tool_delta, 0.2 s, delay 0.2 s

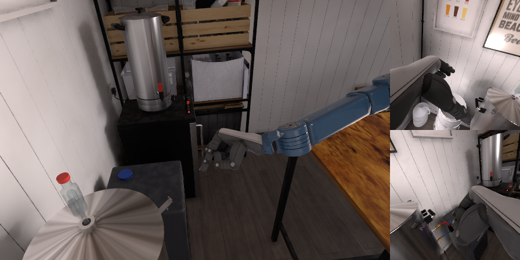R 3 513 545, -73 61 -32, -54 -21 82, 0, tips 30 63 114, 25 67 176, 9 62 106, -15 57 94, -32 55 85. L 49 295 -90, -60 60 53, 76 22 60, 136, tips 21 15 175, 30 -148 177, 6 -149 178, -18 -150 173, -40 -147 146. Camera 1479, -3 56 83, 100 6 0

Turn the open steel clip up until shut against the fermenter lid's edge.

R506484590508502488500t500500500i500501501m500500501r500500500l501500500 L500499500500500500500
